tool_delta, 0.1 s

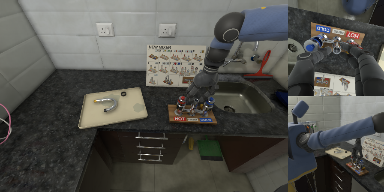R 288 479 469, 0 100 0, -100 0 -7, 26, tips 0 -25 176, 15 24 178, -15 23 178. Base. Head -6 44. Camera 619, 0 70 72, 100 0 0

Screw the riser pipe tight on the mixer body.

R499500500500500453499t500500500i500500500m500500500 B500500500 E501500
